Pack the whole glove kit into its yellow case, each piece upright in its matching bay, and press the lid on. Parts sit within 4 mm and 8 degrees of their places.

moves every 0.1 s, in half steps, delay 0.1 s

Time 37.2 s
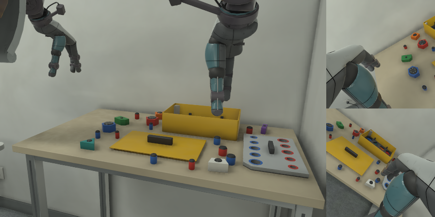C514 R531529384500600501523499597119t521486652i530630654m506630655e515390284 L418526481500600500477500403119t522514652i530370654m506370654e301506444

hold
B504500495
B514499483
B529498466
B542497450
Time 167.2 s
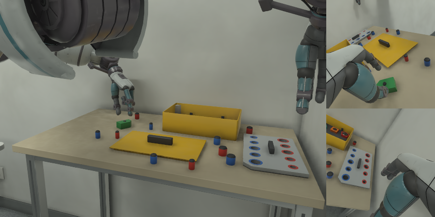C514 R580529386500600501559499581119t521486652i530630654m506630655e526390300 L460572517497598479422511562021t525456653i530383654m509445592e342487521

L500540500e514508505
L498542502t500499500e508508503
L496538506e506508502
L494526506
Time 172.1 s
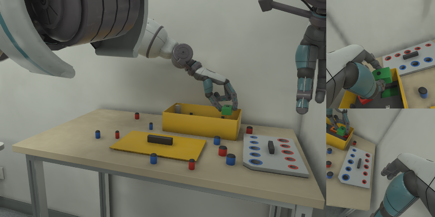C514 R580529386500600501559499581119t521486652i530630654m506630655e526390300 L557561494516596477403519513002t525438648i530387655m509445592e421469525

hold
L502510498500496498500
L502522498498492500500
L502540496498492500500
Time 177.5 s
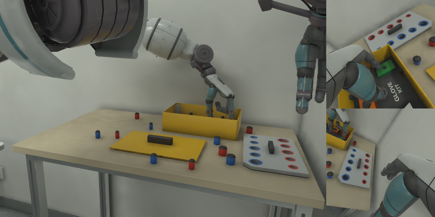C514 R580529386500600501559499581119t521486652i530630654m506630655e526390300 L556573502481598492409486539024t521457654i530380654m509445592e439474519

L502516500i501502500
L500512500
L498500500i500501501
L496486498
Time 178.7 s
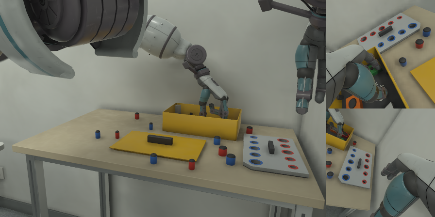C514 R579529386500600501559499581119t521486652i530630654m506630655e526390300 L548573494481598493409485539024t521457654i529381654m509445592e434469520

L502516500i500499500
hold
hold
Li500498500
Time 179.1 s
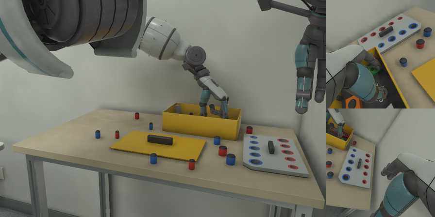C514 R579529386500600501559499581119t521486652i530630654m506630655e526390300 L549574494483598492409487539023t521457654i530383655m509445592e434471520

L500512500i499498500
L498504500i499497500
L498494500i498496500
L500478500i499494499
L502462500i500497499e502470496
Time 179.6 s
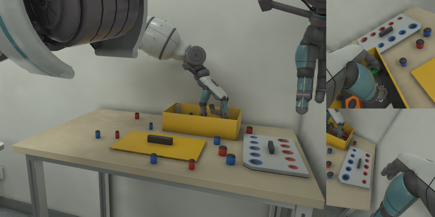C514 R579529386500600501559499581119t521486652i530630654m506630655e526390300 L548574494482598492409487539023t521457654i529382655m509445592e434470520

L500448500i501500500e498462494
L500446500i501502500e492464495
L500456500e494476498
L500470502e496482498
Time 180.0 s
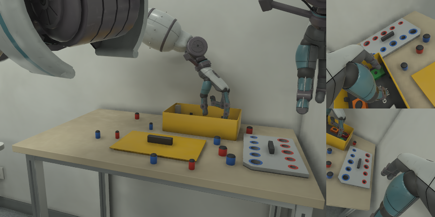C514 R580529386500600501559499581119t521486652i530630654m506630655e526390300 L549564494481598493409485539025t521457654i529379654m509445592e433463520

L502484502i500501500e496492500
Re498500504 L500496500
hold
hold
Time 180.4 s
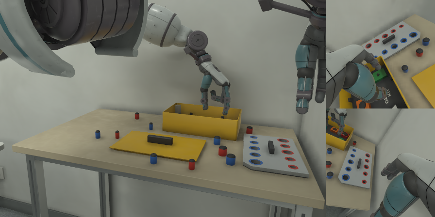C514 R580529386500600501559499581119t521486652i530630654m506630655e526390300 L549560494481598493409485539024t521457654i530381654m509445592e432461519

hold
Lt500506502i500498501m500500505
Lt499523503i500495500m499497524
Lt500542501i500493500m497471551
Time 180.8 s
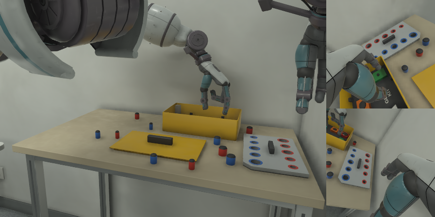C514 R580529386500600501559499581119t521486652i530630654m506630655e526390300 L548560494481598493409485539025t521459655i530380655m509446594e432462519

Lt501547496i500492498m497442552
Lt501534495i500495499m498431534
hold
Lm500477501
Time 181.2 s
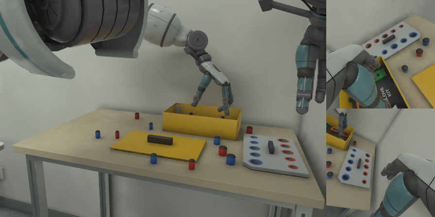C514 R580529386500600501559499581119t521486652i530630654m506630655e526390300 L549560494481598493409485539094t522503655i530372654m505405650e432462519

Lt500502499
Lt500495501i500502501m500501499
L504490496t500492501i500506501m500506499
L509480489500500498500t500489501i500509501m500509500
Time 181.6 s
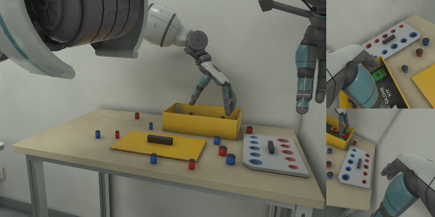C514 R580529386500600501559499581119t521486652i530630654m506630655e526390300 L549560494481598493409485539119t522513652i530370654m505370655e432462519

L524476474502498496500t500489500i500509500m500510500e517476487
L537484457502498494500t500489500i500509500m500511500e534472478
L555496438502496494500t500489500i500510500m500511500e548482474
L564508427505496492500t500489500i500510500m500511500e554506476
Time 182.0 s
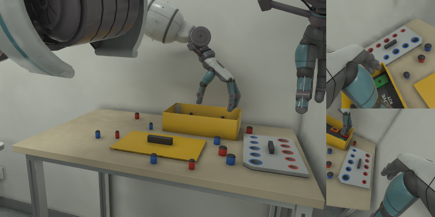C514 R579529386500600501559499581119t521486652i530630654m506630655e526390300 L553556490483598493408487538094t522498653i530383655m505383654e435458517

L572514423505494490500t500489500i500511500m500511500
L570524421505494490500t500489500i500510500m500511500e563514469
L570526421505496488500t500490500i500511500m500511500e565514465
L570530421505496488500t500491500i500511500m500511500e563522465
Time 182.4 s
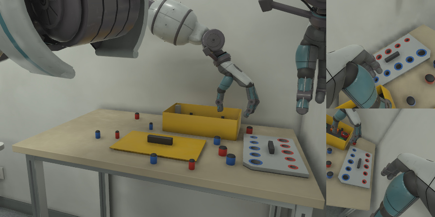C514 R580529386500600501559499581119t521486652i530630654m506630655e526390300 L568558474489599496406491534067t522484653i529397655m506397654e448459511

L570530423505496488500t500492500i500511500m500511500e565518459
L568530427505494490500t500492500i500511500m500511500e563524459
L559528434505496490500t500491500i500506500m500505500e557526462
L548526445503496492500t500498500i500506500m500505500e542534471
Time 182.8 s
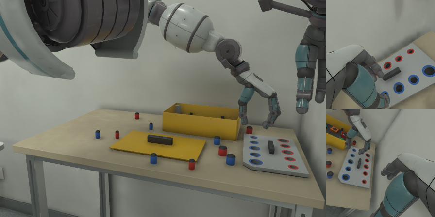C514 R580529386500600501559499581119t521486652i530630654m506630655e526390300 L582564458496600498405496531042t522474653i529411655m506412654e462464503

L535518460502498494500t500497500i500504500m500503500e527538484
L522514474502498496500m500501500e515534493
L513506489t501488498i500508498m500503499e506524498
L504502498t500498500i500501500m500501500e498506502
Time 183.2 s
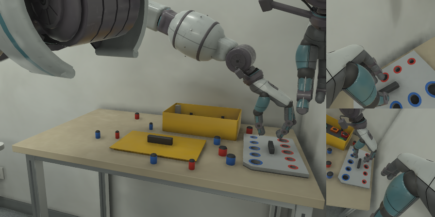C514 R580529386500600501559499581119t521486652i530630654m506630655e526390300 L591569449499600500404499529032t522469653i529417655m506416654e469471498

L500500502500500498500t500496499i500503499m500502499
Lt499504501i500497501m500500501
L500500500
L500514500e495528508
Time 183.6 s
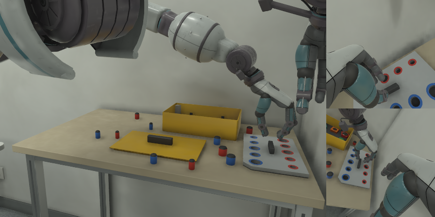C514 R580529386500600501559499581119t521486652i530630654m506630655e526390300 L591569449500600501404500529025t522464653i529420654m506418654e469472498

L502526500e491552513
L502538502498500498500e493566514
L500542502e495564510
L500536500e496548506
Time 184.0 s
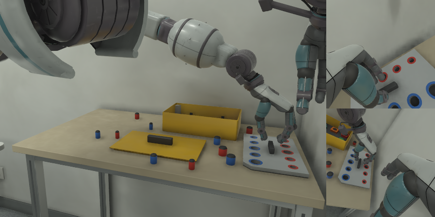C514 R580529386500600501559499581119t521486652i530630654m506630655e526390300 L591573449501600500404501529029t521466653i529418655m506417655e468481500

L500526498
L500514498
hold
hold
